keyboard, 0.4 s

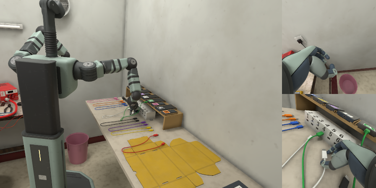R -17 634 1327, -31 90 32, 73 1 68, 16, tips 12 19 104, 12 60 105, 5 36 63, -8 34 56. L -608 446 1641, 31 87 39, 78 0 -63, 11, tips 15 -23 90, 14 -56 91, 6 -36 62, -8 -34 55. Base. Camera 647, 3 33 94, 100 -8 0

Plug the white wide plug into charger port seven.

R> d1 w2 q17
